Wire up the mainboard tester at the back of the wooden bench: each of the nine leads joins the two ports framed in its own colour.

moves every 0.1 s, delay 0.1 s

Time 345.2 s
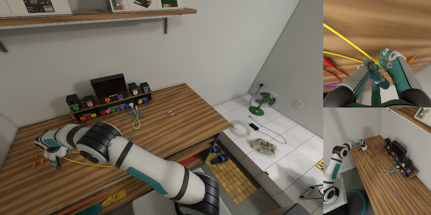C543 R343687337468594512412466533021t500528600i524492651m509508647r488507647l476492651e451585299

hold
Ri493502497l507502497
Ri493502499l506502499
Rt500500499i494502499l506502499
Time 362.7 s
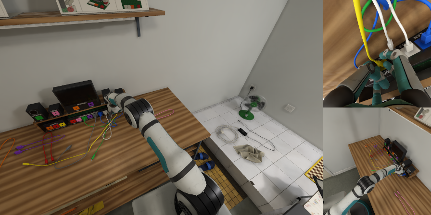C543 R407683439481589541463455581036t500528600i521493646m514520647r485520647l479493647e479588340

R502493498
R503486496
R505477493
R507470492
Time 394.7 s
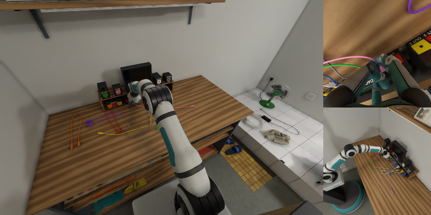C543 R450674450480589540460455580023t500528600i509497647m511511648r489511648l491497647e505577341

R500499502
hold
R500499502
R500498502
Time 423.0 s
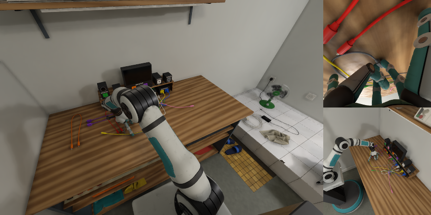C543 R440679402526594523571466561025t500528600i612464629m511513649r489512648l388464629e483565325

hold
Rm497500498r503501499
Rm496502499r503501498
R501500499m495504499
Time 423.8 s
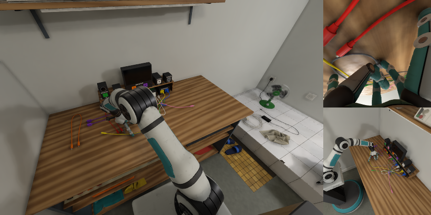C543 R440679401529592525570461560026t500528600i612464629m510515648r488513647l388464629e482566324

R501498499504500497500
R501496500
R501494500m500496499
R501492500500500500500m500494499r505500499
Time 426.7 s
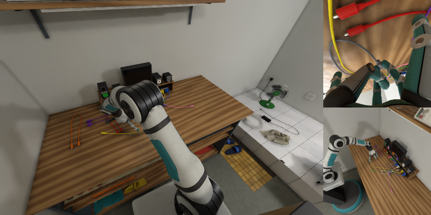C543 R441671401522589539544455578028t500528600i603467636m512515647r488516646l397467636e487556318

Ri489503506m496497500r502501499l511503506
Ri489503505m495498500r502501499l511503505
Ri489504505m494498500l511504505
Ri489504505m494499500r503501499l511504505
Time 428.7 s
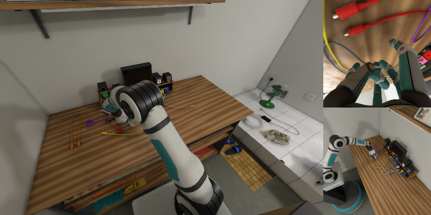C543 R441671401522589539544455578027t500528600i555482653m507510646r488520643l446482653e487556318

hold
hold
R502499500500493501500
R503499500500486501500
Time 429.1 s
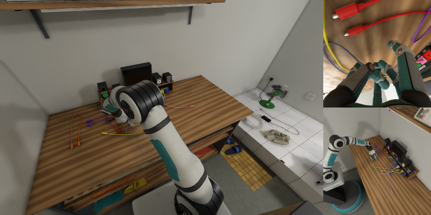C543 R441671401522589539544455578026t500528600i551484654m506509646r487521643l449484654e487556318

R504498500500484500500
R504498500500484500500
R504499500500484500500
R504499500500483500500
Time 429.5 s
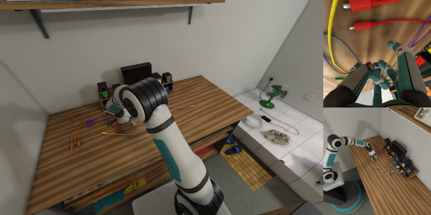C543 R441671401513589543526455585026t500528600i551484654m506509646r487521643l449484654e490553316

R504499501500483500500
R504499501500485500500
R503499500500491501500
hold
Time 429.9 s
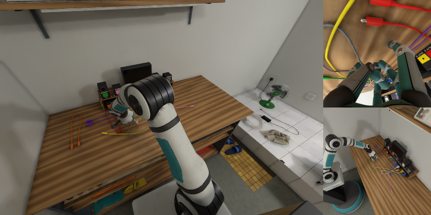C543 R442671401503589545507455589026t500528600i551484654m506509646r487521643l449484654e494550315

hold
R500499500
Ri480506499m504504501l520506499
R501502500m506506502r504500498
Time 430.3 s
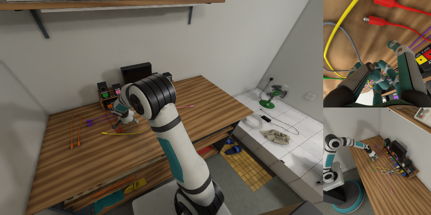C543 R442671402500589545503455589026t500528600i551484654m506509646r487521643l449484654e495550315

R501505499i481506499m508508503l519506499
R501507499i482506497m505508502l519506497
R501506499i482506496m500505501l518506496
R502503500i482506495m494499499r502501499l519506495
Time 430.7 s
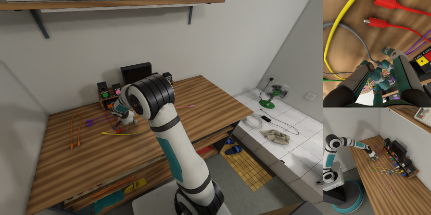C543 R442673401500589545503455589032t500528600i530490653m514516648r490521642l471490653e494551316

Ri484505495m488493497l515505495
Rm486490495r502501498
R501499499m486489494
Rm486488492l507503497
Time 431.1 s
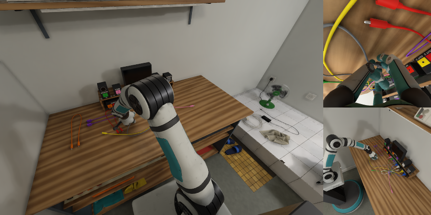C543 R442675402500589545503455589030t500528600i510497647m509513648r489523641l489496648e493551316

Rr503500498l509504496
Ri512498501m493494494r500499500l489497501
Rm498501496l489496501
Ri521496506m504508500l474491509
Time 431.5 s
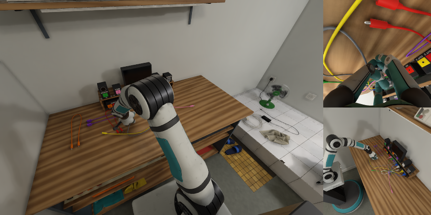C543 R442675401500589545503455589025t500528600i510494647m503506645r489526641l491496647e493551316

Ri527492507m507511502l474491507
Ri527491506m511514506l473491505
Ri527491503m514517508l472491501
Ri528491500m510511507l472491499
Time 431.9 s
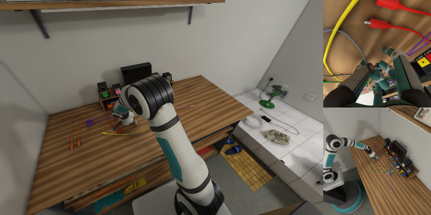C543 R442675401500589545503455589031t500528600i537488654m508512644r488525642l463487655e493551316

Ri528491497m503502504l472491497
Ri527491495m494492499l472492494
Ri524492493m492490497l475493493
Ri522493492m493491497l479494492
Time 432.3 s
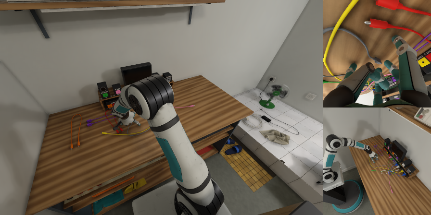C543 R442675401500589545503455589039t500528600i565479654m517522651r489524641l434478654e493551316

Ri518494491m496495497l484495492
Ri516495490l487496492
Ri515495490l487496491
Ri516495488l486495490
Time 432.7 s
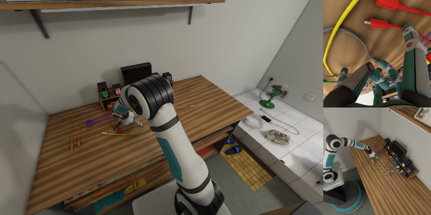C543 R442675401500589545503455589030t500528600i593470644m509512647r489524641l407470644e493551316

Ri503499498m504506500r498494503l499499498
Ri484505508m506508500l514504506
Ri475508513r498496504l525508512
Ri474508511r499500502l526509510
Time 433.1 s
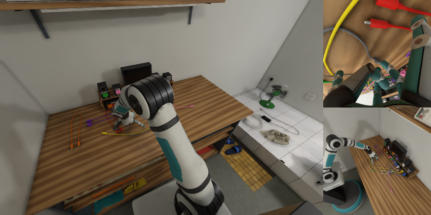C543 R442675401500589545503455589031t500528600i600467638m511515646r487520644l403468640e493551316

Ri473509508r499501502l527509507
Ri473509505l527509505
Ri473509503r500500501l527509502
Ri474508500l524508500
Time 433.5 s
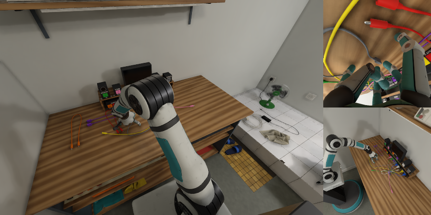C543 R442675401500589545503455589035t500528600i572477650m514519647r486520646l431477650e493551316

Ri477508499l523507499
Ri479507499l520506499
Ri481506498l518506498
Ri482506497l518506497
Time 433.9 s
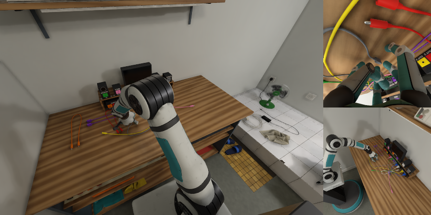C543 R442675401500589545503455589035t500528600i542487651m515519647r486520647l459487651e493551316

Ri482506496l517506496
Ri495502497l505502497
Ri492502498l507502498
Ri496501499l504501499
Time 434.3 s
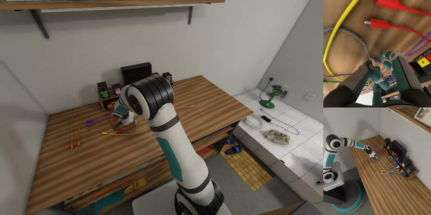C543 R442675401500589545503455589035t500528600i519494648m515519647r486520647l481494647e493551316

hold
hold
hold
hold
hold
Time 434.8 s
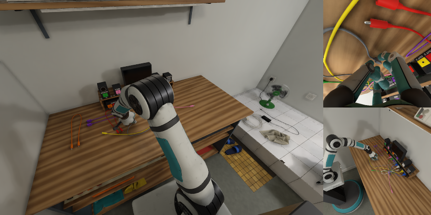C543 R442675401500589545503455589035t500528600i516495647m515519647r486520647l484495646e493551316

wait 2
R503499502497497500500
R506500505494495499500
R508500507492494499500
R507501506492495500500
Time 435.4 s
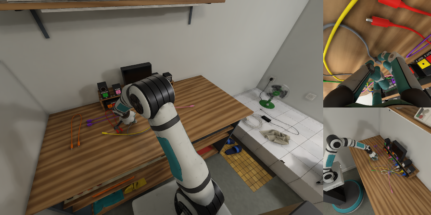C543 R443675403499591541499459591035t500528600i516495647m515519647r486520647l485495646e494551317

R504503503496497500500
R503506500
R501506499
R501504500
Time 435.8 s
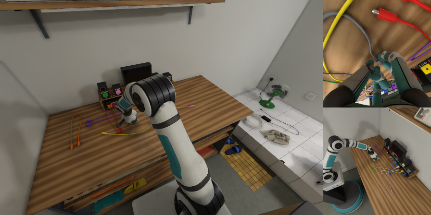C543 R453678402498594535493465594035t500528600i516495647m515519647r486520647l485495646e503555319

R501502500
R501501500
hold
hold
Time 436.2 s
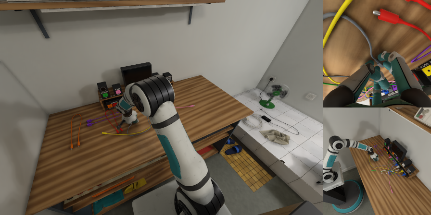C543 R445678404498594535494465594035t500528600i515495646m515519647r486520647l485495646e494554321

Rm494492500r506492500l508503500
Ri489504499l511504499
Rl511504499
Rm494494498r505494498l511504497
Rm491492496r508492496l512504496
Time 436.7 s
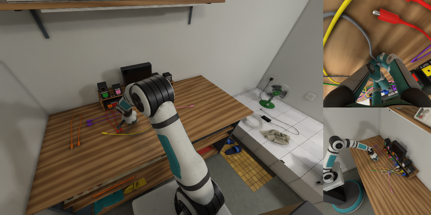C543 R445678404498594535494465594027t500528600i511497647m512514648r489514648l491497648e494554321

Rm489490495r510490495l513504494
Rm486488493r512490494l514504492
Rm484487490r513490492l511503492
hold
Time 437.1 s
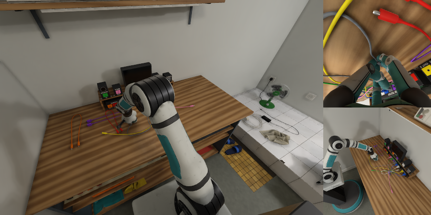C543 R446678403498594535494465593024t500528600i511497649m511512649r490511648l492497649e496554320

R501501499499500500500
Rm496500497r503503498l501503497
Rm496503497r504506498l500504497
Rm495506498r505509498l500506497
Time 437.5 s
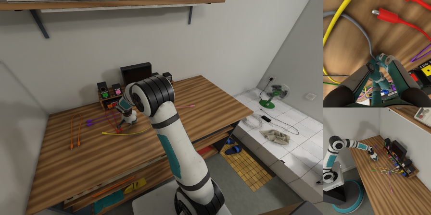C543 R445678404498594534494465594022t500528600i511496649m511511649r490509648l491495648e494554321

R502498499m493503496r508506496l504506495
R502495499m490498494r510501496l508503495
R501490500m487492493r512494496l511499496
R501486500
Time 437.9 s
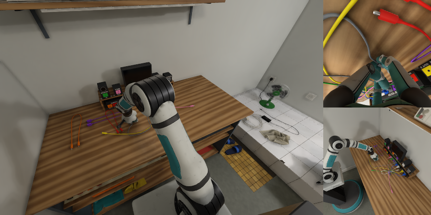C543 R445677404498594534494466594030t500528600i508499647m511517647r490518646l489501646e495553320

R501481500
R501478499m495493499r503493499l503496500
R501479499m492490499r504490499l504496500
R501482500m492491499r505489498l506496499
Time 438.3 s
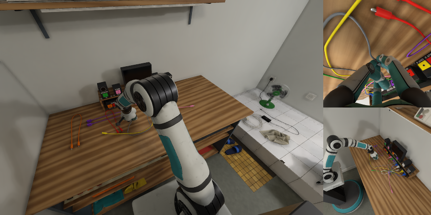C543 R445670404498594534494466594026t500528600i510497648m511514647r490514647l491498647e497551318

R501489500m489490495r509490495l508498497
Rm488492493r512493493l510502495
Rm490497494r514500494l510507492
hold
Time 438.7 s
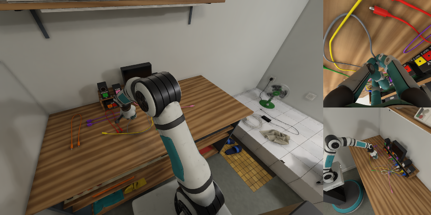C543 R445666404498594534494466594021t500528600i510495649m509510649r488507648l492492649e498549316

R502498500
R505491502502498498500
R509484506504496496500
R514479510505494492500
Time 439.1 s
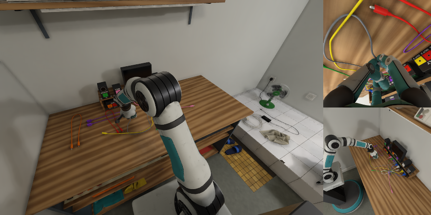C543 R445665404499594534494466594023t500528600i511497649m511513649r490510648l495495645e498548316

R520477514506493489500
R522478518507493487500
R524480519506493486500
R524484520506494485500
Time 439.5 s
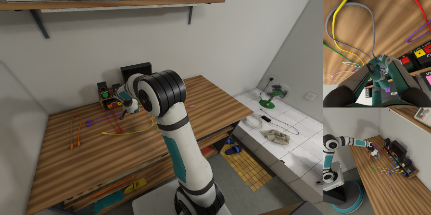C543 R453655411509590543478459589023t500528600i511497649m511513649r490511648l495495645e501546314

R525485521506494484500
R525488522506494483500
R525488523505494483500
R525490523505495483500
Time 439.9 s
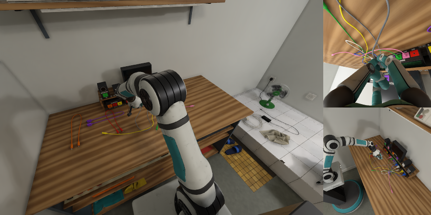C543 R464649420524582552460460582024t500528600i511497649m511513649r490511648l496495645e501547316

R526491523505496482500
R525492523505496482500
R524493523505496482500
R524494524505497482500
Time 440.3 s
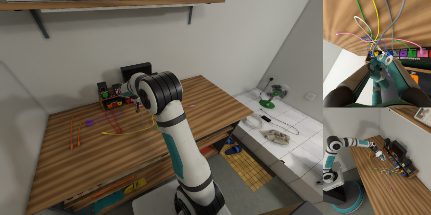C543 R473646429538571558446466577023t500528600i511497649m511513649r490511648l496495645e499551320

R525495525504497482500
R524496526504497482500
R523496526505498482500
R523497527505498482500
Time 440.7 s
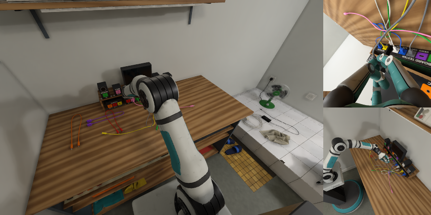C543 R485643442554553565434479572024t500528600i511497649m511513649r490511648l496495645e498557327

R523498528505498483500
R521499528505499483500
R520499529506499484500
R518500530506499484500
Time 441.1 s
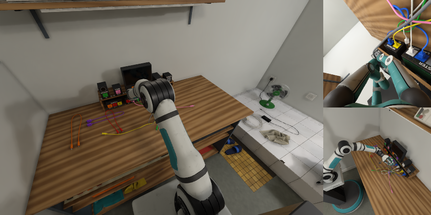C543 R501644451562536570428491569024t500528600i511497649m511513649r490511648l496495645e505567334

R516500531506499485500
R513501531507499487500
R510502530508500489500
R506502523507500492500m496498497r502501499l496503503
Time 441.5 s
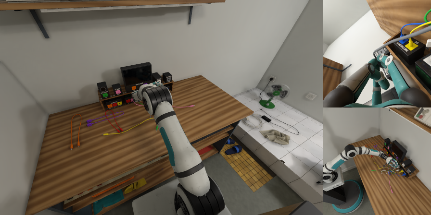C543 R509643467568513573427502568024t500528600i511497649m511513649r490511648l496495645e505581344

R503501514505499495500m495499496r503502498l493505504
R502499506m494500495r505502496l490507504
Rm492499495r508500495l492507503
Rm490497494r511497494l497504501
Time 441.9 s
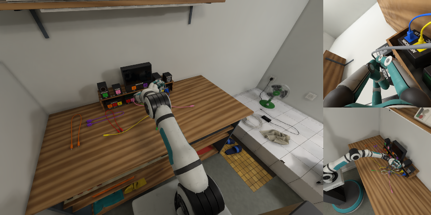C543 R510644474568502573427503568026t500528600i507498647m511513647r488514648l489499648e505591348

Rm488494494r514493493l504499498
hold
hold
Rm498499501r503496500l505498498
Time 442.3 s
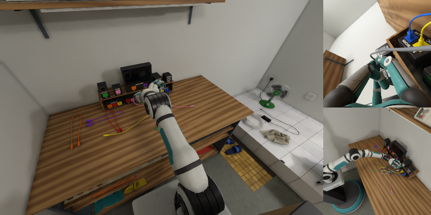C543 R510644474568502573427503568025t500528600i506498646m510512646r489514646l487500649e505591348

Rm496499502r505495501l507497497
Rm494498501r508492499l511496494
Rm491497499r511491497l512497493
Rm489496496r513491493l507499495
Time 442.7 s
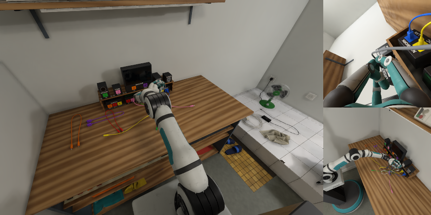C543 R510644474568502573427503568025t500528600i507497647m511513648r488513649l491497647e505591348

Rm488496493r515494491l499502500
hold
hold
R510497498500501500500
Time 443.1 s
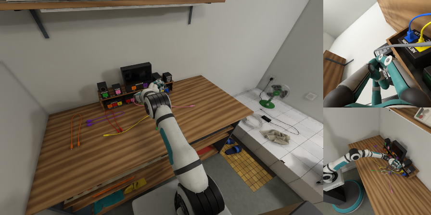C543 R510644474568502573427503568022t500528600i509497648m510512648r490509648l497495644e505591348

R523494496499503500500
R534492493498507505500
R538493491497512514500
R535495491496515521500
